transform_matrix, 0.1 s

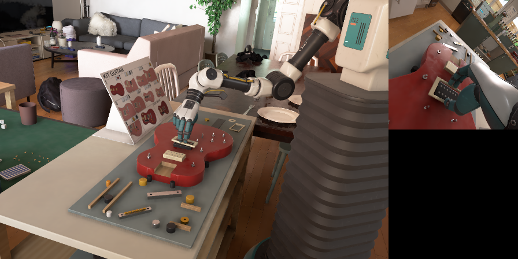R 560 -176 86, 13 6 -99, 61 78 13, 32, tips 15 23 124, 24 69 125, 7 71 125, -10 42 56, -22 42 51. Base. Camera 935 873 604, -33 -86 -40, -94 32 9
matrix: -0.781 0.612 0.127 0.560 0.622 0.781 0.060 -0.176 -0.062 0.126 -0.990 0.086; gripper: 0.032; thumb: 0.015 0.023 0.124; index: 0.024 0.069 0.125; middle: 0.007 0.071 0.125; ring: -0.010 0.042 0.056; little: -0.022 0.042 0.051
base: 0.000 0.000 0.000

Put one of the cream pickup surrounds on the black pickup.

matrix: -0.781 0.612 0.126 0.563 0.622 0.781 0.061 -0.177 -0.061 0.126 -0.990 0.085; gripper: 0.017; thumb: 0.016 0.033 0.122; index: 0.023 0.064 0.124; middle: 0.006 0.065 0.123; little: -0.021 0.042 0.051
